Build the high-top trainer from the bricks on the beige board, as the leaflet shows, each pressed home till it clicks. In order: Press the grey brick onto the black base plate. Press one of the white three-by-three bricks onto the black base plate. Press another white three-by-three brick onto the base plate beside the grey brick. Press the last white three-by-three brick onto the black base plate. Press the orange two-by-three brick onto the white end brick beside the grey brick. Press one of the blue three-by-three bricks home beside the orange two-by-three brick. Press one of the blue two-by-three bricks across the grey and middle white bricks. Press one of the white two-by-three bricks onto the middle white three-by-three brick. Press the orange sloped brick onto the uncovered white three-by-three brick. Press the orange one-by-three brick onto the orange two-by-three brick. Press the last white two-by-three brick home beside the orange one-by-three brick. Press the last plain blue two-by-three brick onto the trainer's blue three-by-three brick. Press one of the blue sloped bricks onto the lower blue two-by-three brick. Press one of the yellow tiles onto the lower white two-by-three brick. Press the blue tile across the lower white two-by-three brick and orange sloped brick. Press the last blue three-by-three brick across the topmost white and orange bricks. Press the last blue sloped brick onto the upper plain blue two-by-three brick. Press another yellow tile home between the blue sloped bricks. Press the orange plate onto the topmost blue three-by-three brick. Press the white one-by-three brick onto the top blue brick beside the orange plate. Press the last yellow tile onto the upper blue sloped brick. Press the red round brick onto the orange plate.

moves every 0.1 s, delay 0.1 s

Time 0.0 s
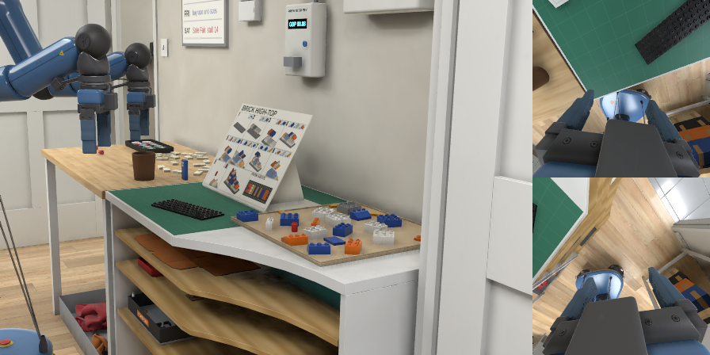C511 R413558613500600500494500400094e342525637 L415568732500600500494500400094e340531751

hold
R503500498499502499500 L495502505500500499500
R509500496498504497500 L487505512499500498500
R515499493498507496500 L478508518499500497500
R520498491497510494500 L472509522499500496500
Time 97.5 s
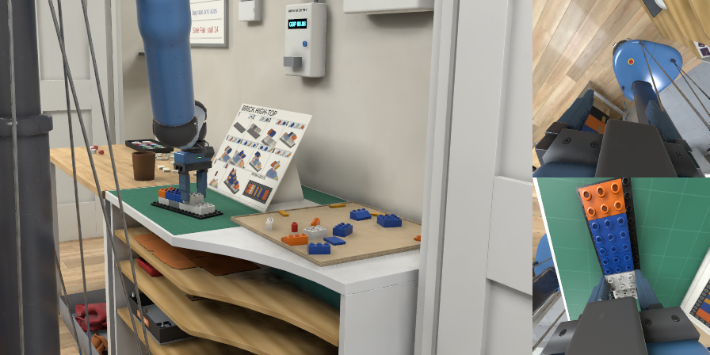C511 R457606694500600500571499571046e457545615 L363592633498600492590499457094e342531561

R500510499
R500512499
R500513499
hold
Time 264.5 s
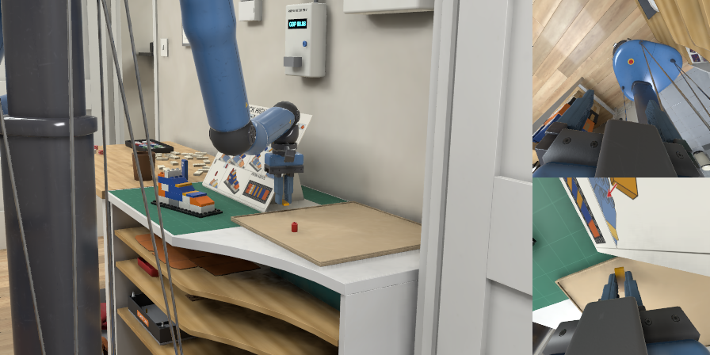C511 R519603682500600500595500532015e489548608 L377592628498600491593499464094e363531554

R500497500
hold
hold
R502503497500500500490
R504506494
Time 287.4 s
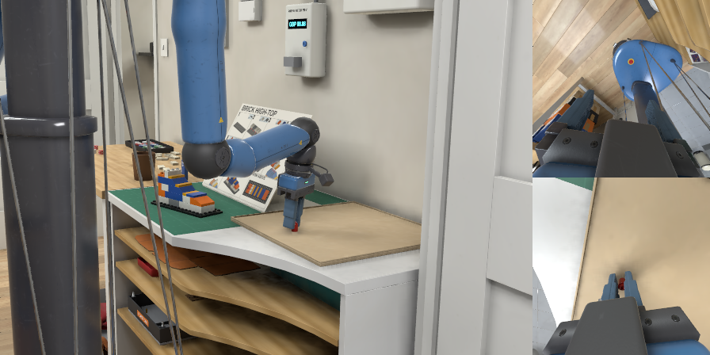C511 R523609642490599507555500584015e477555578 L377592628498600491593499464094e363531554

R500488500
R500484500
R500482500
R500482500
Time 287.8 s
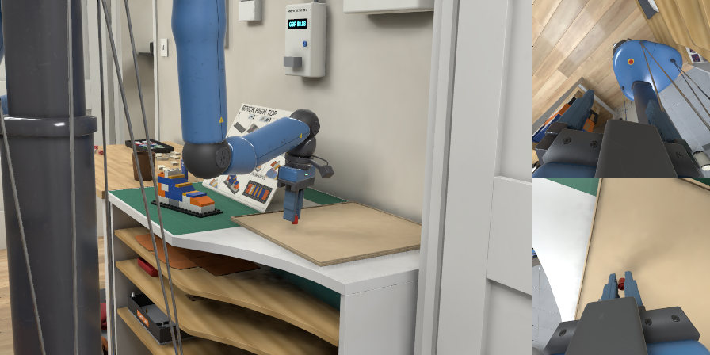C511 R523603642490599507555500584015e477555578 L377592628498600491593499464094e363531554

R500486500
R500492500
R500496500
hold
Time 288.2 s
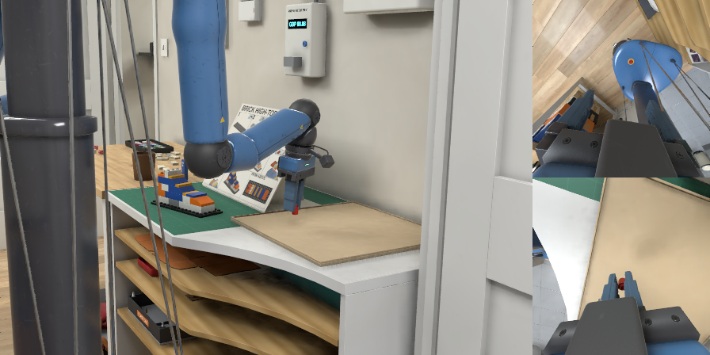C511 R523598642490599507555500584015e478555579 L377592628498600491593499464094e363531554

hold
hold
R495499505500500500490
R488497511
R478495520500501500500
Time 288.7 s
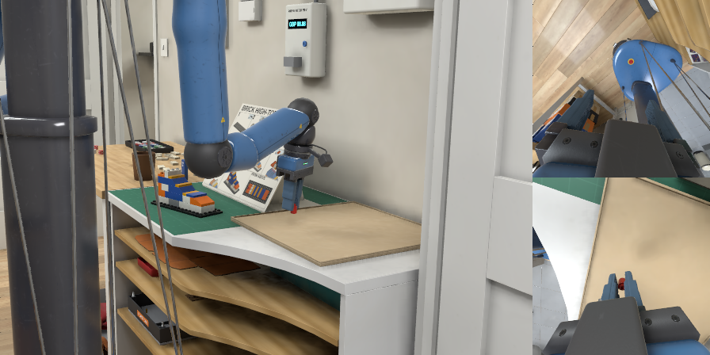C511 R521598644490599507555500584015e478555579 L377592628498600491593499464094e363531554

R469493528500502501500
R462490535500503501500
R457489540501503501500
R454489542501503501500
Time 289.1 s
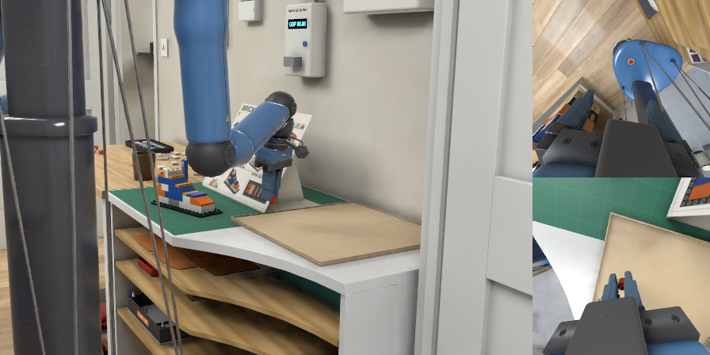C511 R507595657490599507557500582014e478555582 L377592628498600491593499464094e363531554

R453489543501503501500
R453488543500503501500
R454488543500503501500
R454489543501504500500
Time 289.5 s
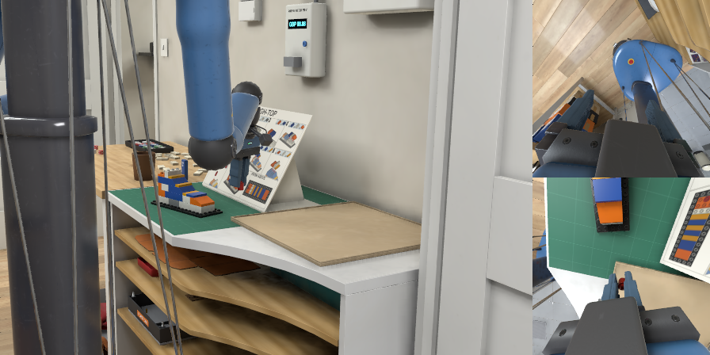C511 R486590675490599507561500579014e479553593 L377592628498600491593499464094e363531554

R454489542501504500500
R454488542501503501500
R454488543501503501500
R454488543500503501500
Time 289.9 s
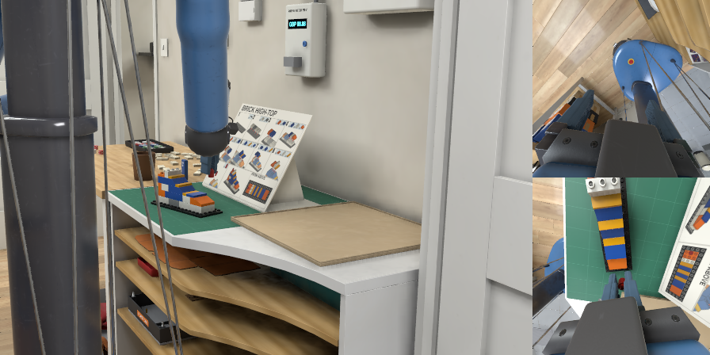C511 R466585693490599509565500576014e475549609 L377592628498600492593499464094e363531554

R454488543500503501500
R455489542501503501500
R457490541501503500500
R463495535501503500500
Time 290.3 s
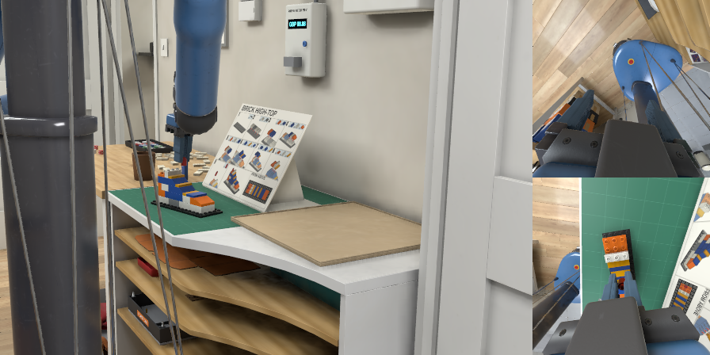C511 R443580713491599509569500573014e464536631 L377592628498600491593499464094e363531554

R471501528
R482509517501502501500
R491513509
R497512504
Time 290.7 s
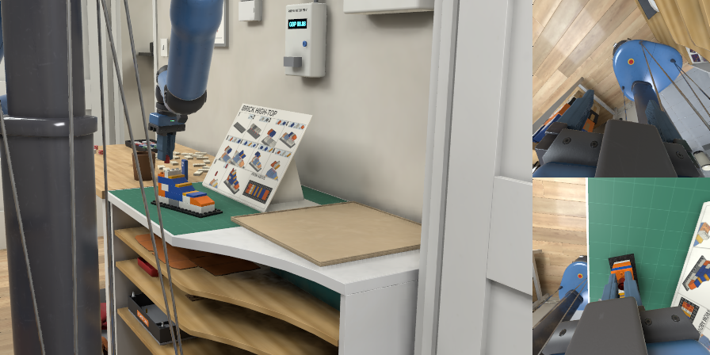C511 R434584721490599509571500571014e459529638 L377592628498600491593499464094e363531554

R500508502
R501505500
hold
hold
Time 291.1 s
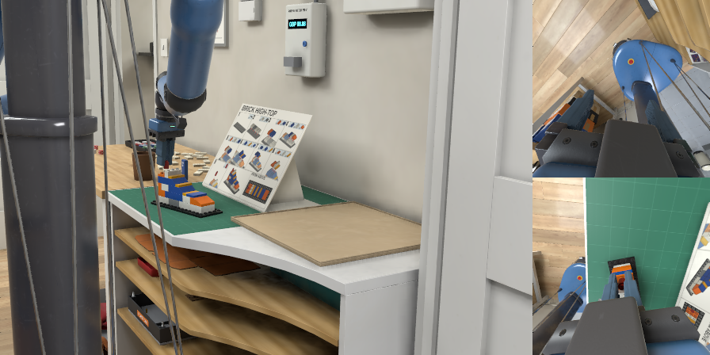C511 R433586722490599510571500571014e459528639 L377592628498600491593499464094e363531554

hold
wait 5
R500502499499500499500
R500504499
R499504499
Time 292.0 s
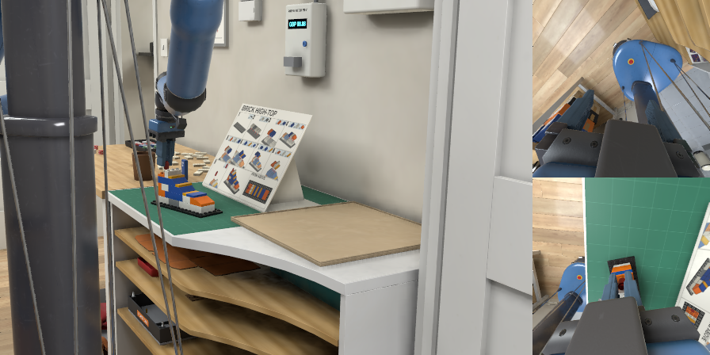C511 R434587722491599509571500571014e459528639 L377592628498600491593499464094e363531554

R499504499
R500504499
R500503500
hold
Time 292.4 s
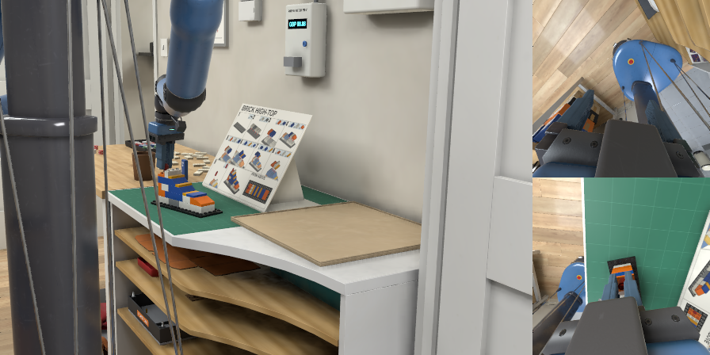C511 R433588721491599509571500571014e459528639 L377592628498600491593499464094e363531554

R500501500
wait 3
R500503500
R500504500
R500505500
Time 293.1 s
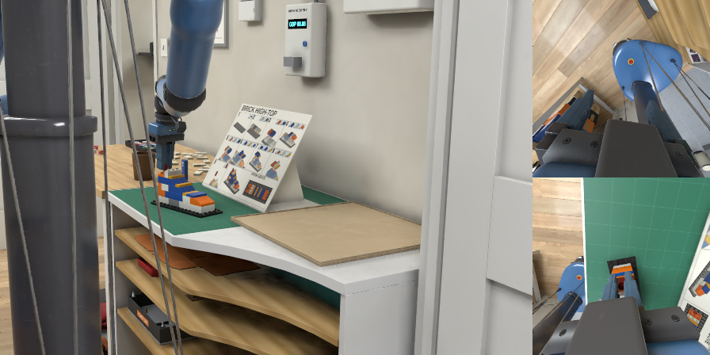C511 R433589721491599509571500571014e459528639 L377592628498600492593499464094e363531554

R500505500
R500506500
R500507501
R500508501
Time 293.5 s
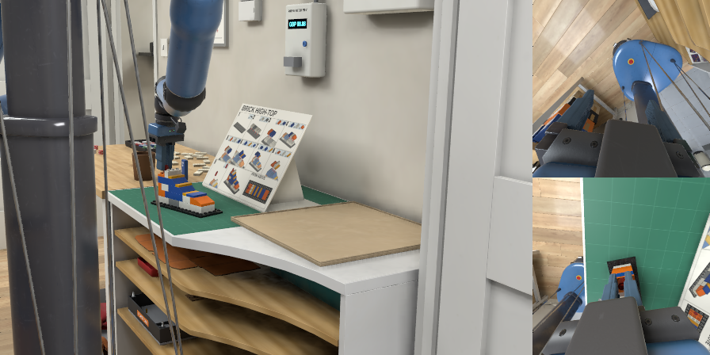C511 R433589722491599509571500571014e459528639 L377592627498600492593499464094e363531554

hold
hold
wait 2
R500503500
R500499500500500500512
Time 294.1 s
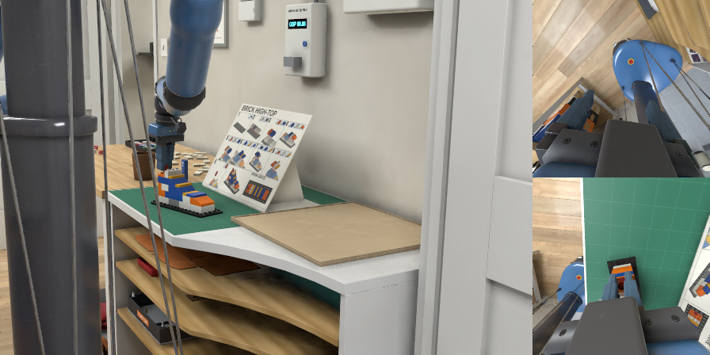C511 R433589722491599509571500571014e459528639 L377592627498600492593499464094e363532554

R500498500
hold
hold
R500498499
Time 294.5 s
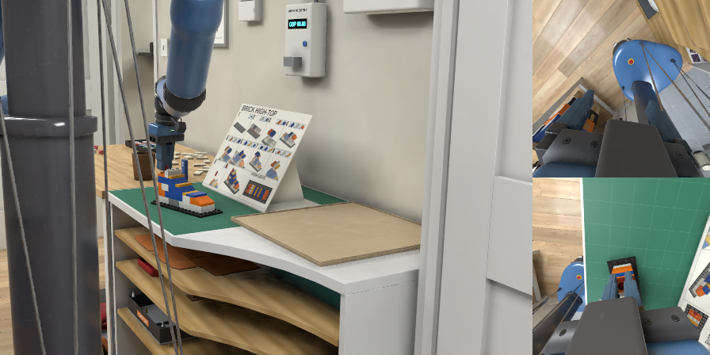C511 R433589722491599509571500571026e459528639 L377592628498600491593499464094e363532554

hold
R500500500
R500497500
R500492500
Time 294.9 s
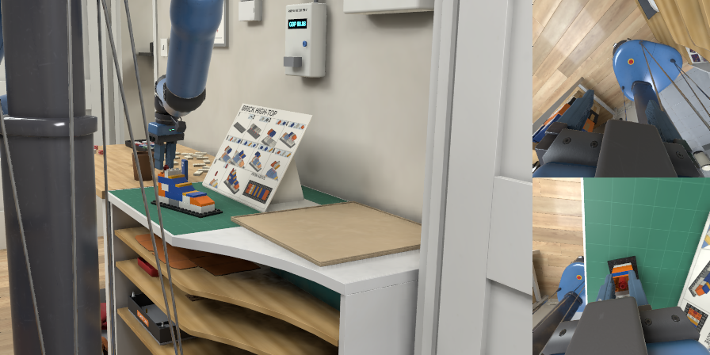C511 R433588722491599509571500571026e459528639 L377592628498600491593499464094e363531554

R501486496501500500500
R503480490502500500500
R506475479504500501500
R508472471505500502540
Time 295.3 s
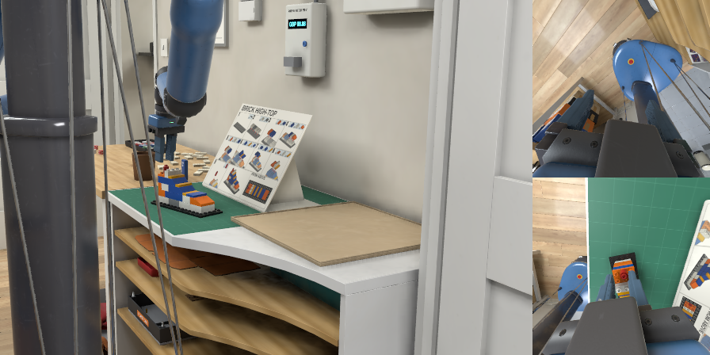C511 R435580717490599513571498571026e460534633 L377592628498600491593498464094e363531554

R510472462507500502540
R511473456508500502540
R511476457507500502540
R510479464506500502540
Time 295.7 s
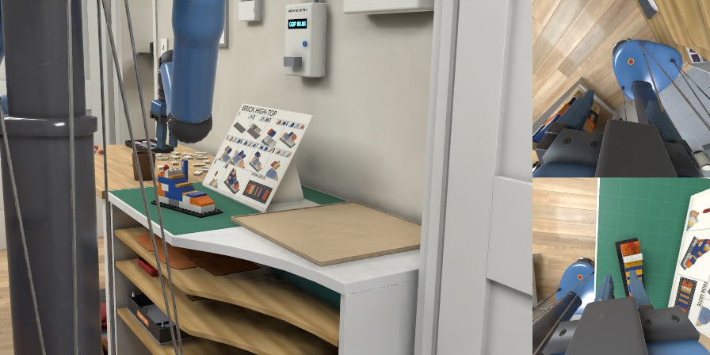C511 R440568699487596524571492570045e465546615 L377592628498600491593499464094e363532554

R507486475504500501500
R504492485502501500500
R502496494501501500500
R501499498
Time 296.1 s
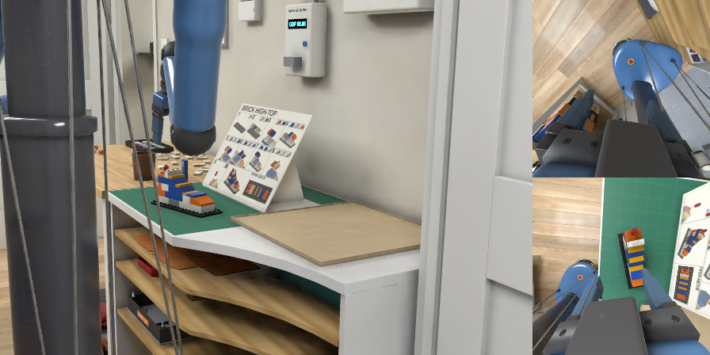C511 R442563692486595529571489569070e467549608 L377592628498600491593499464094e363531554

hold
hold
hold
hold
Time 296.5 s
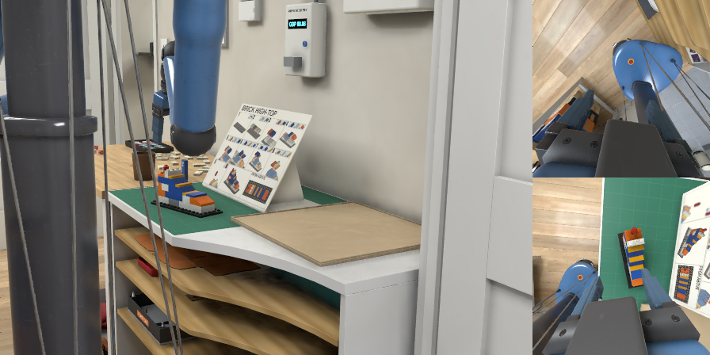C511 R442563692486595528571490569070e467549608 L377592628498600491593499464094e363531554

hold
hold
hold
hold
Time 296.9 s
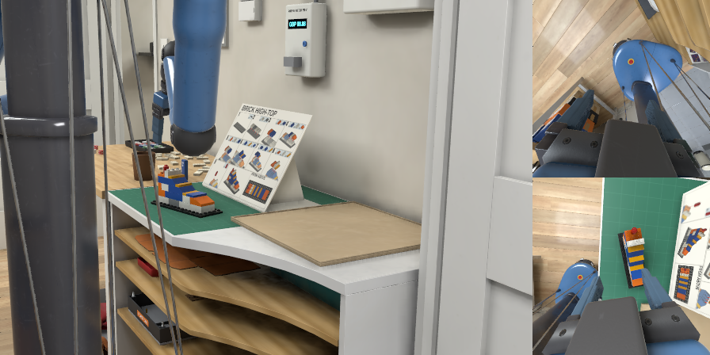C511 R442563692486595528571490569070e467549608 L377592628498600491593499464094e363531554

done
